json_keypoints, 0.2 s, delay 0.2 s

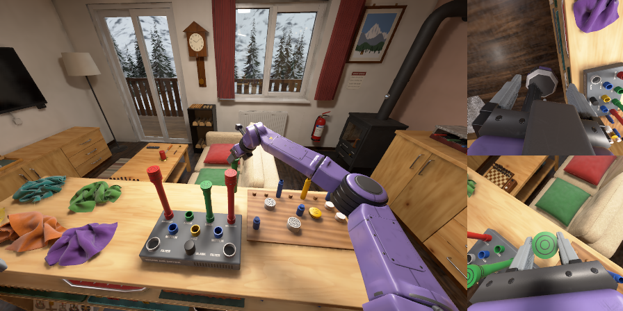R 727 -184 302, 54 26 -80, 43 -90 0, 46. L 381 464 331, 0 0 -100, 72 -69 0, 94. Base. Camera 136 -23 711, 81 -22 -54, -26 -97 0
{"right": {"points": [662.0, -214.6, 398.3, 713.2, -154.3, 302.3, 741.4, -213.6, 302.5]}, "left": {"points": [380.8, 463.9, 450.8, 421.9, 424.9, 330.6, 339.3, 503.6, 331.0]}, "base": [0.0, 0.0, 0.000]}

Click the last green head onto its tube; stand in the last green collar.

{"right": {"points": [631.7, -97.0, 414.7, 683.7, -39.1, 319.2, 708.8, -88.9, 318.9]}, "left": {"points": [381.0, 463.9, 450.5, 422.0, 424.9, 330.3, 339.5, 503.5, 330.6]}}
